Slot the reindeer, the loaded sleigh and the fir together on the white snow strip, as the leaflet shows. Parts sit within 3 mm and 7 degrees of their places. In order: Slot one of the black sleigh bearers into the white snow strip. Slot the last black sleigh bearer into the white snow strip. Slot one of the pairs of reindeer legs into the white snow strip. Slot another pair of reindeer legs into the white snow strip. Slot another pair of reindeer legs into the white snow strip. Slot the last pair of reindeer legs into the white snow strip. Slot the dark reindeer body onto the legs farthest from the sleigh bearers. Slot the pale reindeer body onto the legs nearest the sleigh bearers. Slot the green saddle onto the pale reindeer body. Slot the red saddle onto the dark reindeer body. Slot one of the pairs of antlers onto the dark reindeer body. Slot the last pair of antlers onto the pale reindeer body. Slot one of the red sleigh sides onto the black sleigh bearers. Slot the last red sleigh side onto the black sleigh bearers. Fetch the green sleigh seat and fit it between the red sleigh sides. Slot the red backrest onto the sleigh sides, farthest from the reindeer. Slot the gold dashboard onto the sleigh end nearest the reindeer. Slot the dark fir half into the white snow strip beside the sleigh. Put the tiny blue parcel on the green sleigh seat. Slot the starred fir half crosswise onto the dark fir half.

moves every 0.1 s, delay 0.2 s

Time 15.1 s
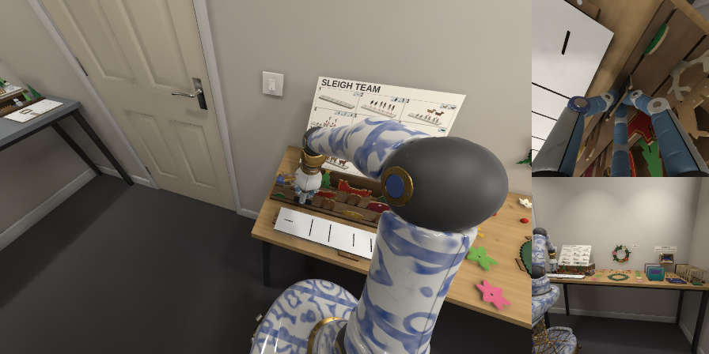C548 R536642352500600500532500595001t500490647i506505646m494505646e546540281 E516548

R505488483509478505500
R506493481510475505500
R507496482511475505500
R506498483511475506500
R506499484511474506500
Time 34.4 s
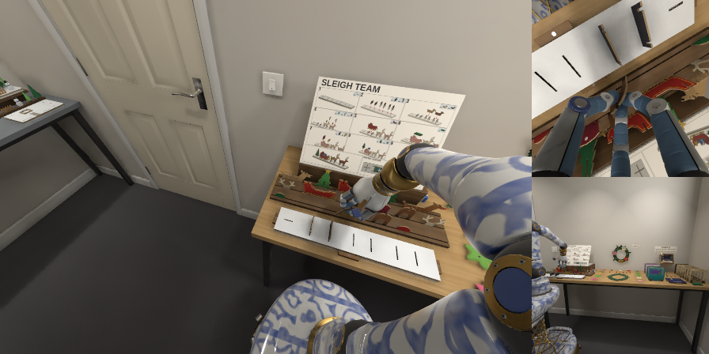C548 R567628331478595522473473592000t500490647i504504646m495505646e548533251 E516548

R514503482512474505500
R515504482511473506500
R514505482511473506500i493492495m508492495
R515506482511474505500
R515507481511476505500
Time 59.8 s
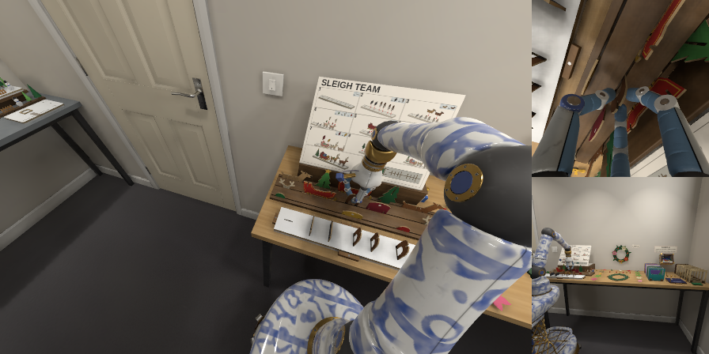C548 R580638350500600500533500594016t500484647i514508647m486508647e563541278 E516548

R500501500
Rt500505500i495497500m504497500
Rt500505500i495497500m505497500
R501500500t500500499i495497500m505497500
Rt500499499i499499499m505497499
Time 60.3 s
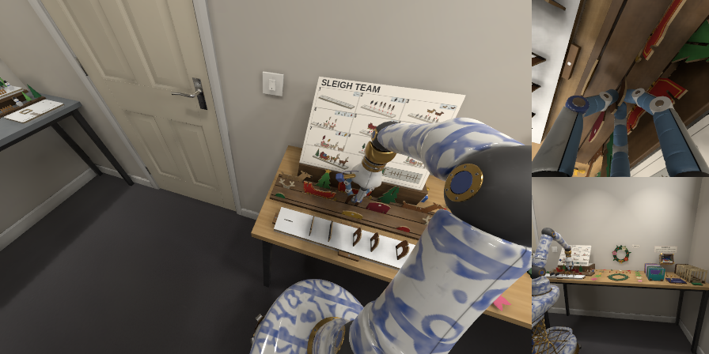C548 R580638350500600500533500594006t500489647i509506647m490506647e563541278 E516548

Rt500504498i496497497
Rt500509497i493495495m505496496
R500496500t500511496i488493493m510494493
R500491500t500511496i488492493m511493492
R500482500t500510495
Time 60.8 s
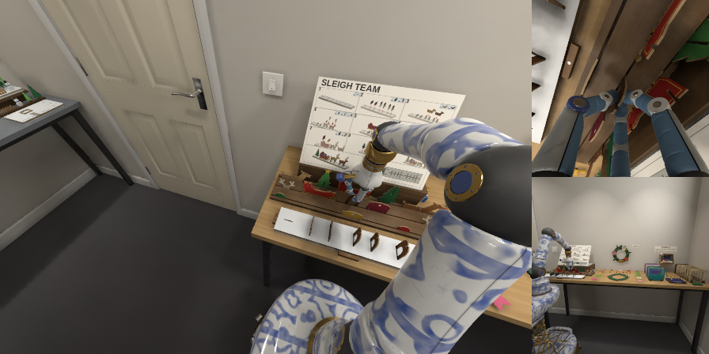C548 R580638350500600500533500594002t500490647i507505647m493505647e563541279 E516548

R500473500m510493493
R504467494502495501500
R510465486505489503500
R519470476508483504500
R524480470509479505500
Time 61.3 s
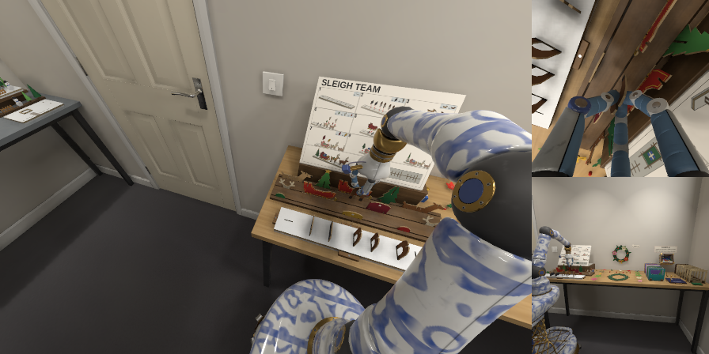C548 R581626348499600502528498596001t500491647i506505647m494505647e561539274 E516548

R527487467510476505500
R527492467511474505500
R525496469511474506500
R525498470511473506500
R525499471511473505500
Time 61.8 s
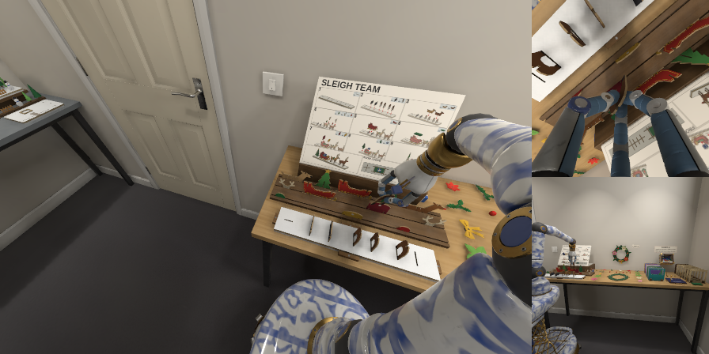C548 R593617333486597518489481598001t500491647i506505647m494505647e557535259 E516548

R524500472511473505500
R524502472511474506500
R525504472511474506500
R525505471512474506500
R525506470511474505500
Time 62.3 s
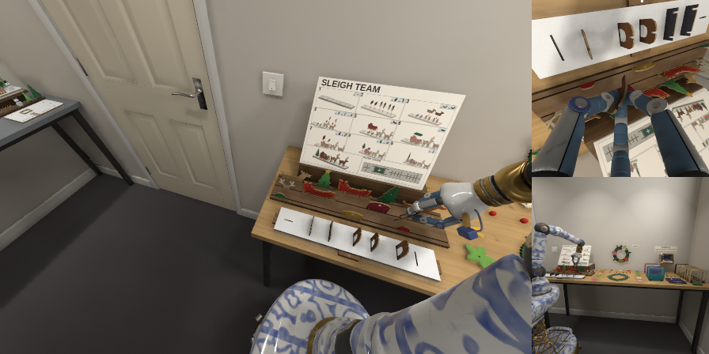C548 R605617318465590526451459577001t500491647i506505647m494505647e562535257 E516548

R526509470511475505500e537513500
R526513469511476505500e540515498
R523520473509479504500
R516526480507482503500
R509529489504489502500
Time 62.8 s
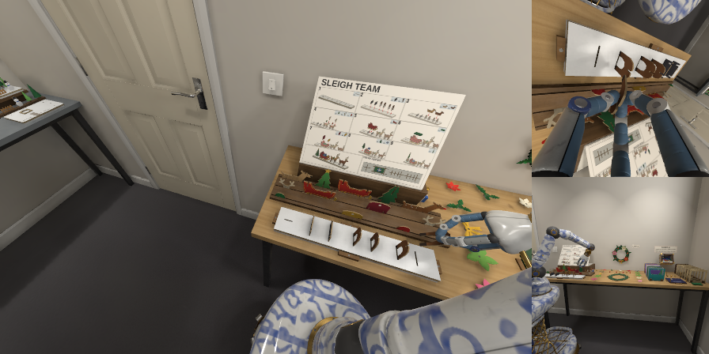C548 R618621302446581524429441539001t500491647i506505647m494505647e580541258 E516548

R504527495502495501500
R501521499
R500515500
R499508500
hold
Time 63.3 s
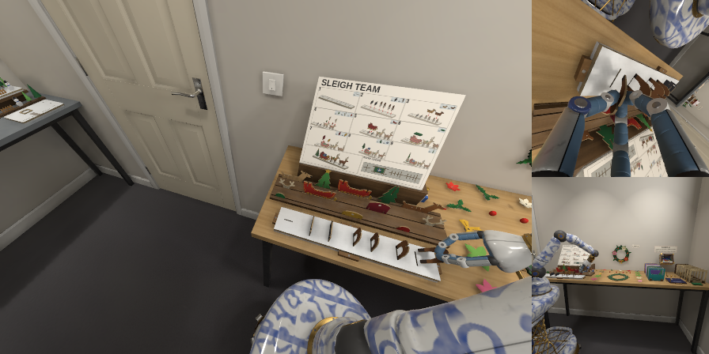C548 R621634298440578520427437525001t500491647i506505647m494505647e592547259 E516548

hold
hold
R500501500499500500500
R500503500499499501500
R500504500
R500503500
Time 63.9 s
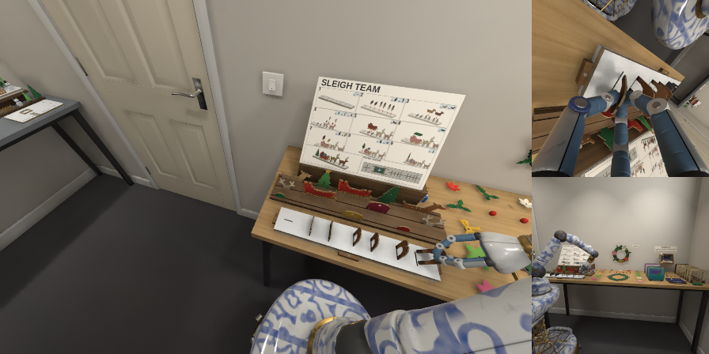C548 R621636298441578520426437526001t500491647i506505647m494505647e593547260 E516548

R500502499
R500501500499500498500
R497499501497500491500
R494496502495500484500
R491494503493500480500
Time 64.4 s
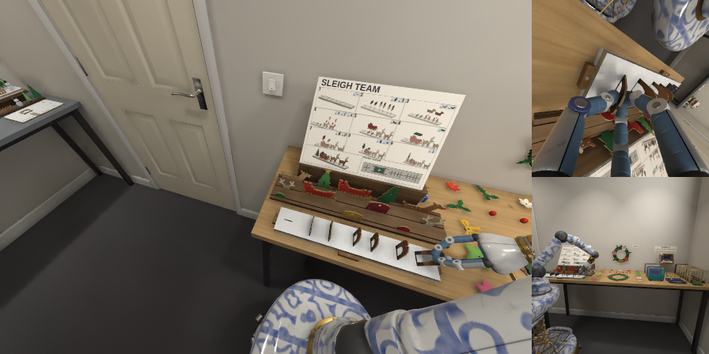C548 R621638298440578518426438526001t500491647i506505647m494505647e593548260 E516548

R490494504492500479500
R489495504493500479500
R488496503493500480500
R489498503493500481500
R489499504493500481500
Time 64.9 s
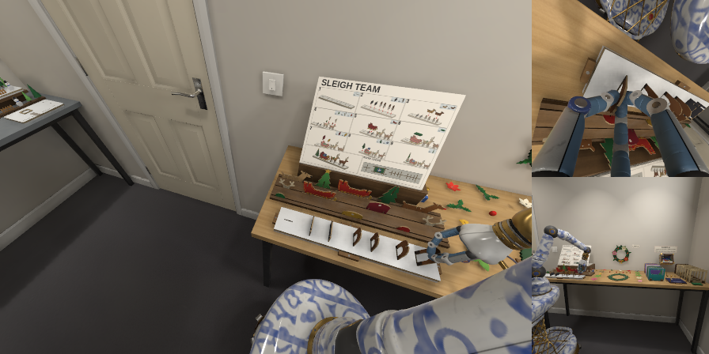C548 R618636299470595509410468531001t500490647i506505647m494505646e574538259 E516548

R489501504494500483500
R490502504496500487500
R494502503498500492500
R498501501499500497500
hold
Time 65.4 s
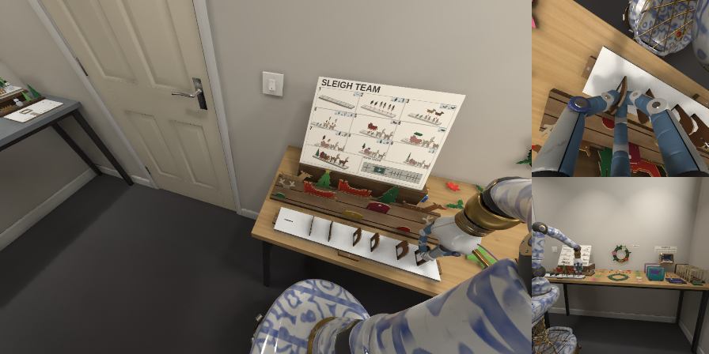C548 R613636301500600498406500533001t500490647i506505647m494505646e559534256 E516548

hold
hold
R500502499t500505498i494496497m505496497
R500504499t500500501i499500500m501500500
Rt500499500i501500500m499500500
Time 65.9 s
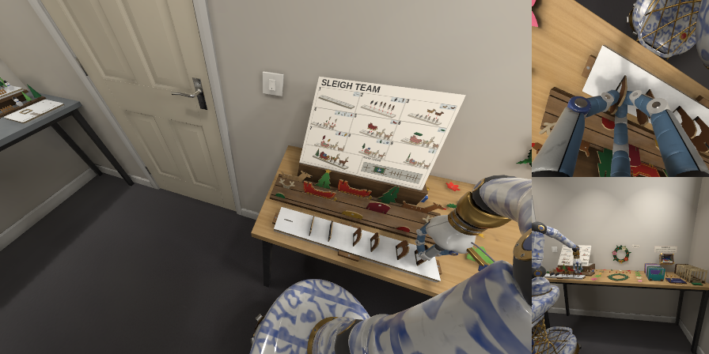C548 R613636301503600497406503533001t500490647i506505647m494505646e558534256 E516548

Rt500499500i502501500m499501500
Rt500498499m498501499
R500500500t500497499i503501499m497501499
R500499500t500494499i507503499m494503499
R500497500t500496500i506502500m495502501
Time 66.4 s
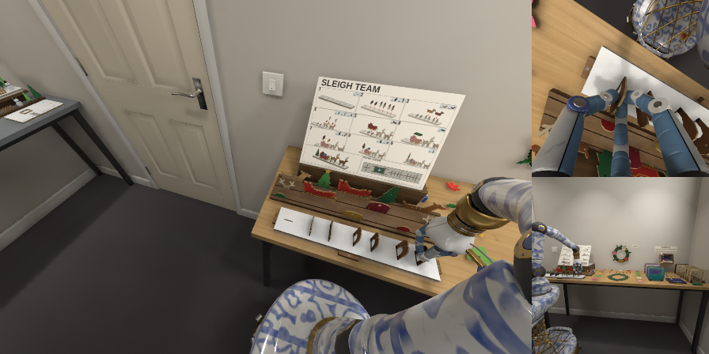C548 R613637301503600497406503533005t500488647i508506647m492506647e558534256 E516548

R500494500t500498500m496501501
R500489500
R500480500500501500500t500501500
R502472502500503501500
R509472510501511502500
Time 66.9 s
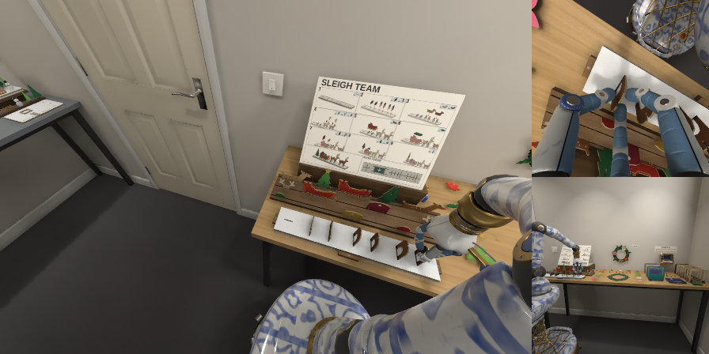C548 R613635301503600497406503533016t500483647i514508647m487508647e557534255 E516548

R517478519503520503500
R522486525504526504500
R522492525504528504500
R521496524504529505500
R520498522504529504500
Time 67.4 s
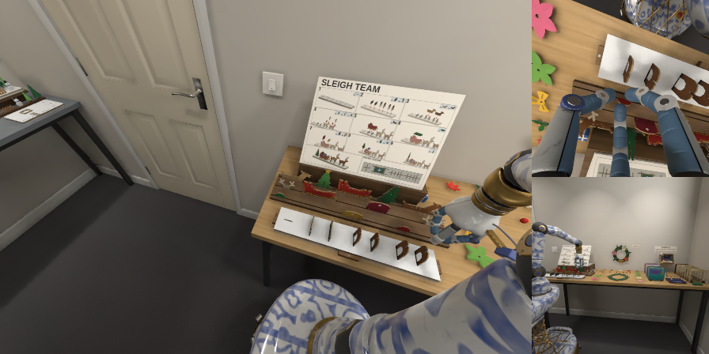C548 R618623307498600501417498556016t500484647i514508647m486508647e561535257 E516548

R519499521505529504500
R518500521505529504500
R518501521505529504500
R519502522505529504500
R519502522505529504500
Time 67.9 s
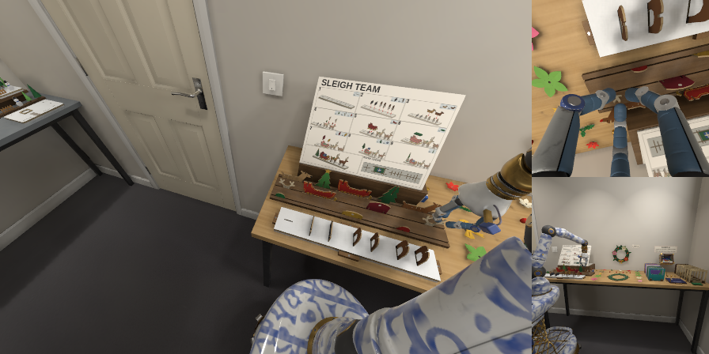C548 R629622319493599510457488589016t500484647i514508647m486508647e572539264 E516548

R519504523504528504500
R519506524504528504500
R520509525505527504500
R518516522504523503500
R513522519503518502500
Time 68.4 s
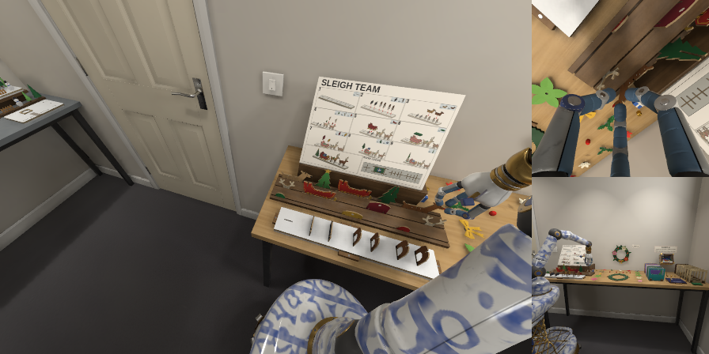C548 R639624332493598521508480598016t500484647i514508647m486508647e580543271 E516548

R507526511502511501500
R503525504
R500520500
R499513500
R499506499
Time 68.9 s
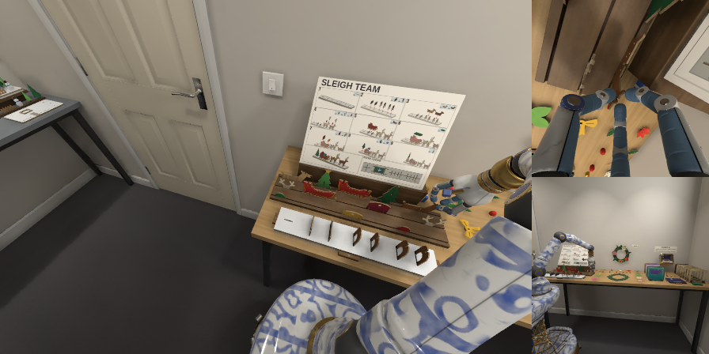C548 R645635340496596526535477591016t500484647i514508647m486508647e586548277 E516548

hold
hold
hold
R500500500t500505500i496497500m505497500
R501501499
Rt500505500i495497500m505497500
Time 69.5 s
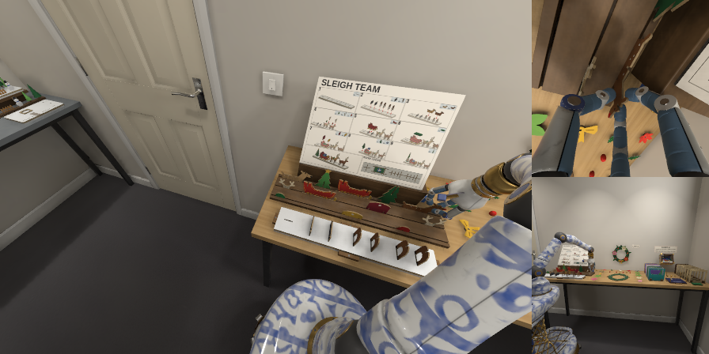C548 R644638340496596527535476591015t500484647i514508647m486508647e586549277 E516548

Rt500505500i495497500m505497500
Rt500500499i495497500m506497500
Rt500502499i498499499m504497499
Rt500505497i495497496m505496496
Rt500510496i492495494m507494494
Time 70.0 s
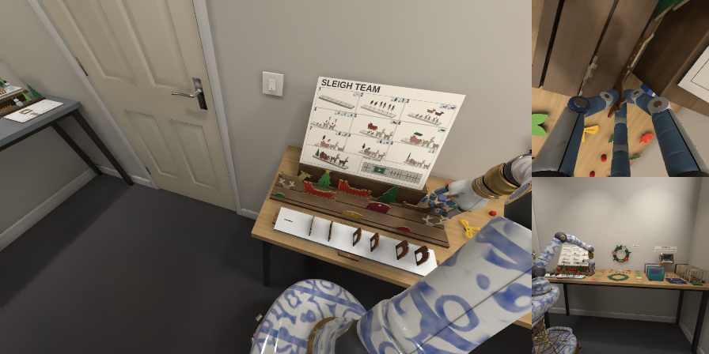C548 R645638339496596527535476591004t500488647i508505648m492505648e586549277 E516548

R499495500t500511495i490493493m510493493
R499489500
R498481497499500500500
R496474492498500500500t500509496m508492494
R488471481496499501500
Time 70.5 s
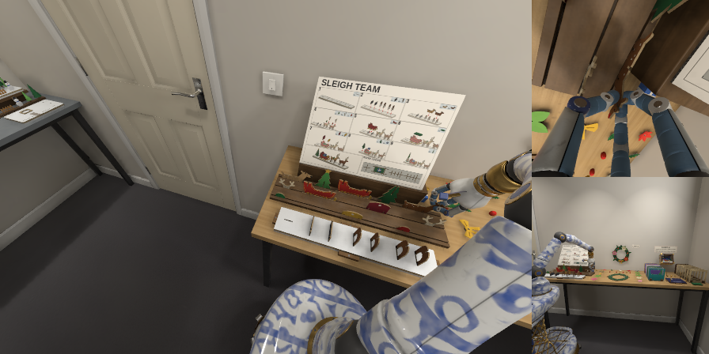C548 R644636339496596527535476591001t500490646i507505646m494505647e586548277 E516548

R480472470494499502500
R473474460492499503500t500509495i492493495
R469476454490499504500
R468480453489499505500
R469485456490499505500
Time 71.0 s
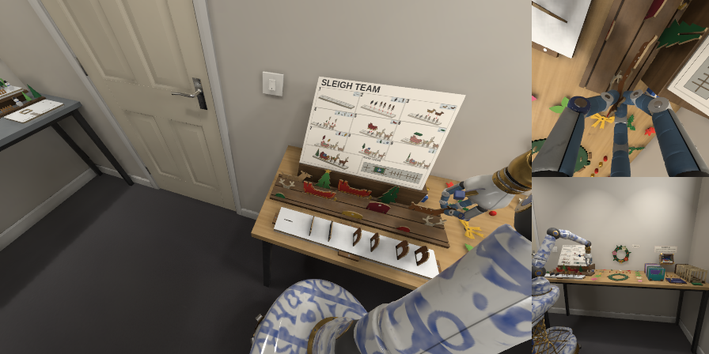C548 R635621325494598517534486593001t500490647i507505646m494504646e576541269 E516548

R472490461491499504500i490494494m510494493
R476495466493499503500
R482501473495499502500
R486506480496499502500
R492509489
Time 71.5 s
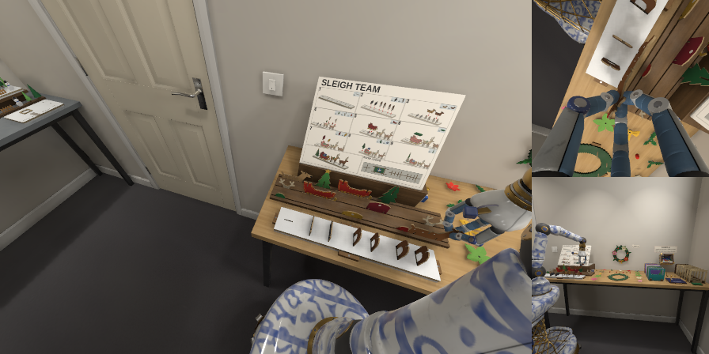C548 R620616304488599504533501594001t500490646i506505646m494505646e563535259 E516548

R497508496
R500505499
hold
hold
hold
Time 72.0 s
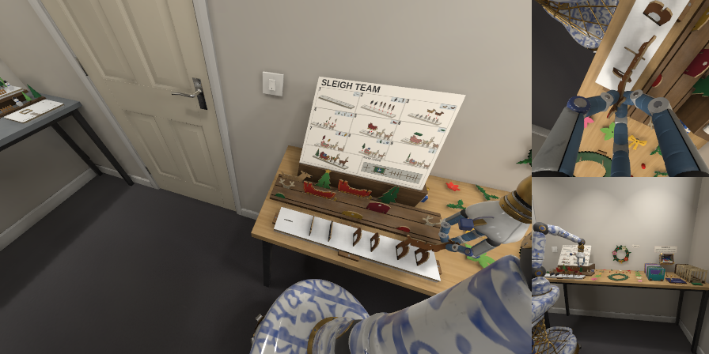C548 R618619300486599501533504594001t500490646i506505646m494505646e561535257 E516548

R499500500500500497500
R498500500500500495500
R497501500499500494500
R498503501499500495500
R498506501
R499508500
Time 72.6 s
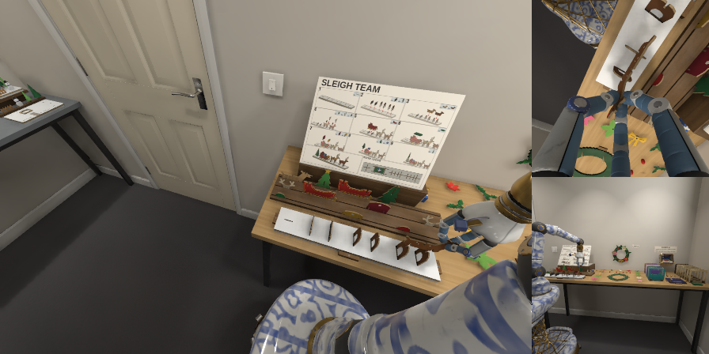C548 R617619300492600500533502594001t500490646i506505646m494505646e558534255 E516548

R500507500500500499500
R499505500499500499500
R498503500499500499500
R498502501
R499501501501500500500
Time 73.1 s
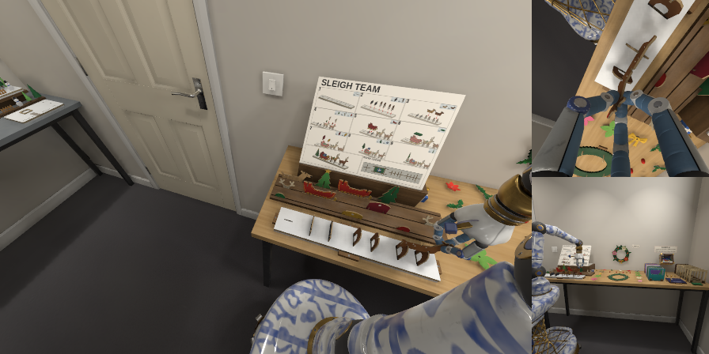C548 R617623300495600499533502594001t500490646i506505646m494505646e557534255 E516548

R501501500501500502500
R503503499502500506500
R505506498502500508500
R504507498502500506500
R502506499502500503500
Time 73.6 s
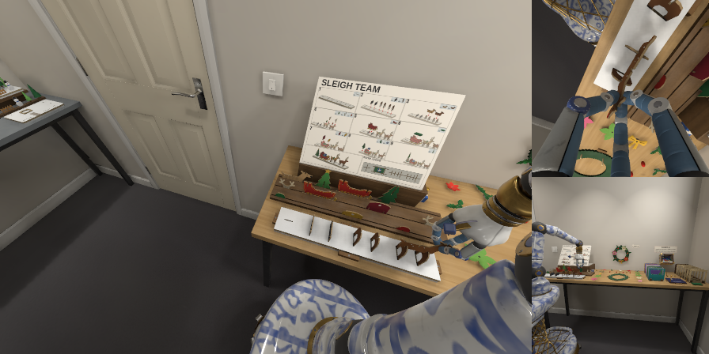C548 R617624300492600501533502595001t500490646i506505646m494505646e559534256 E516548

R501504500501500502500
R500504500
hold
hold
hold
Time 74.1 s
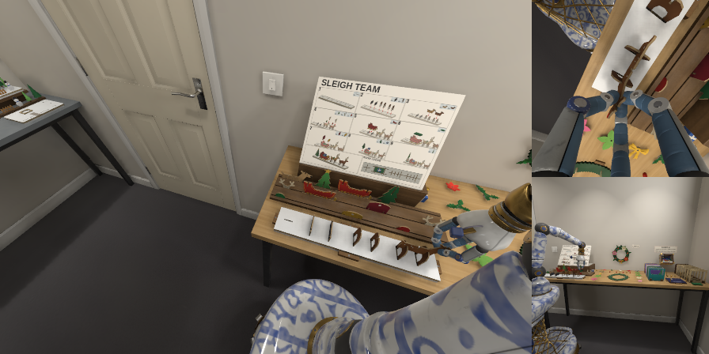C548 R617627300485599503532502595001t500490646i506505646m494505646e562535258 E516548

hold
R500501500t500506497i493495496m507495496
Rt500502499i498499499m502499499
Rt500499500i501500500m499500500
R500500500t500499500i501501500m499501500
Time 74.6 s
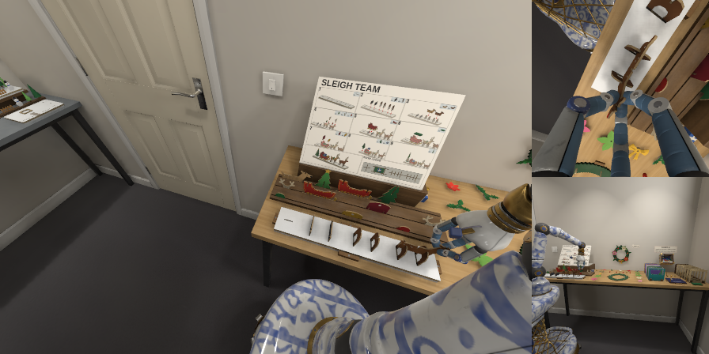C548 R617627300485599503532502595001t500490646i506505646m494505646e563535258 E516548

Rt500498500i502501500m498501500
Rt500498500i502501500
R500499500t500495500i505502500m495502500
R500498500i505502500m495502500
R500494500t500498500
R500489500m497501500
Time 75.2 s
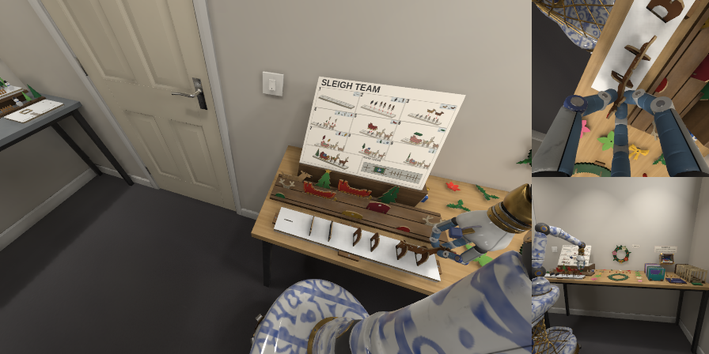C548 R617627300485599503532502595008t500486647i509507646m491507646e563535258 E516548

R500480500
R496474503500500499500
R483475513501500498500
R468480525502500496500
R457487535503500495500
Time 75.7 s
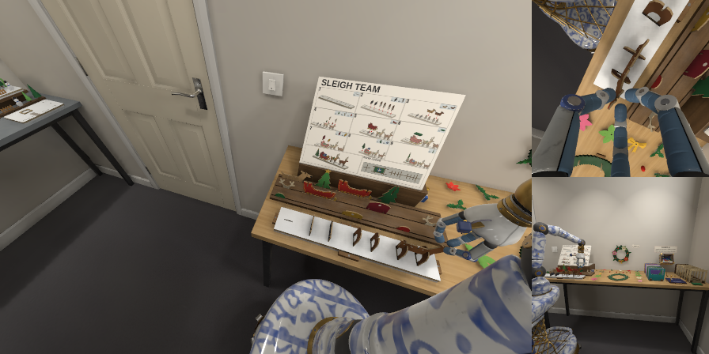C548 R617619300486599503532502595015t500484647i513508646m486508646e560535256 E516548

R451492540503500494500i501500501
R449496542504500493500
R448498542504499492500
R448501543505499492500
R448503544505500492500
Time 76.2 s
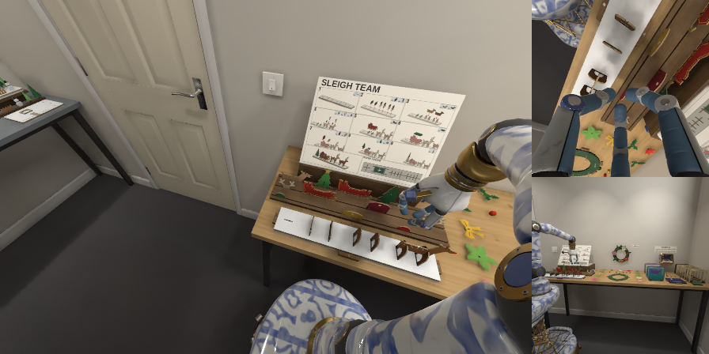C548 R596613318496600507532494594016t500484647i514508647m486508646e549533251 E516548

R450504543505500492500
R450505544506499491500
R450507545506499491500
R450510546505500492500
R453512546505500492500
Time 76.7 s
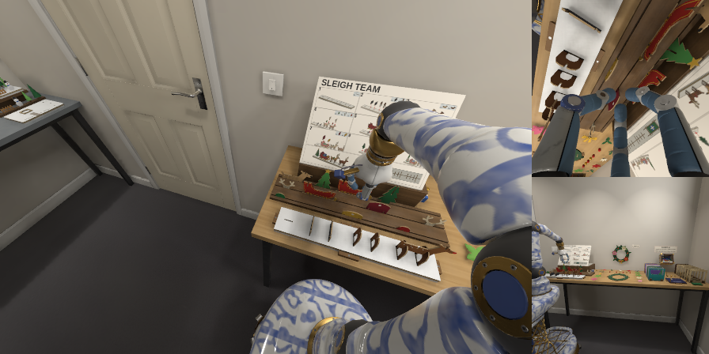C548 R570614341513598515529482594016t500484647i514508647m486508646e547533254 E516548

R454515546505499492500e509512548
R458519545504499493500
R465522542504500495500
R476526535503500496500
R486529528503499497500
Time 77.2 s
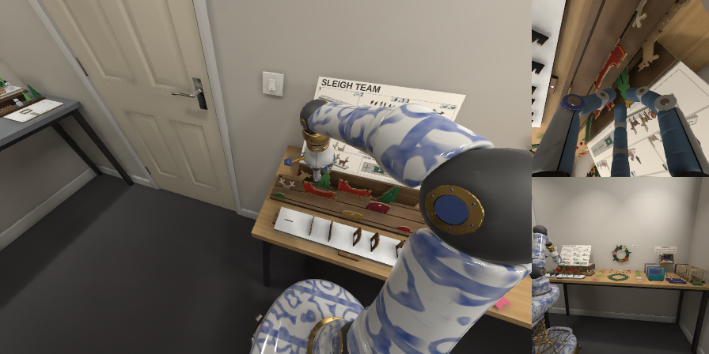C548 R546621364527594522525471592016t500484647i514508647m486508646e551538276 E516548

R496529516
R500526506
R501520500
R501514500
hold
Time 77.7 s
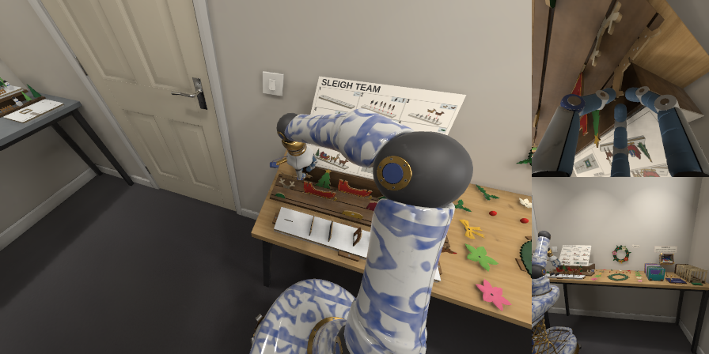C548 R539634376531592525524467591016t500484647i514508647m486508646e549546292 E516548

R501502500
hold
hold
R501500499t500503500i497498500m502499501
R502501499t500505500i495497500m504497501
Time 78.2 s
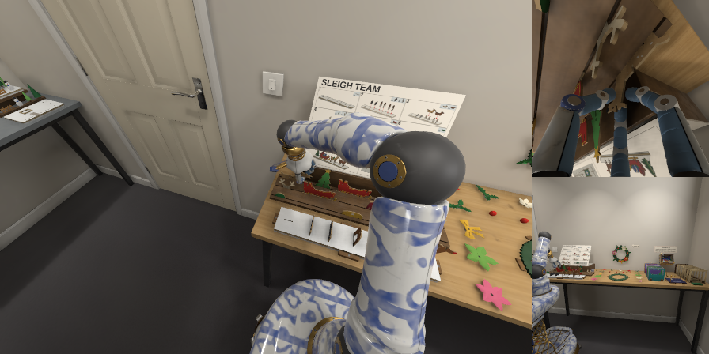C548 R539638376531592525523467591016t500484647i514508647m486508646e549547293 E516548

Rt500505500m504497500
Rt500505499i495497499m505496499
Rt500501499i494496499m506497499
hold
Ri494496499m505497499
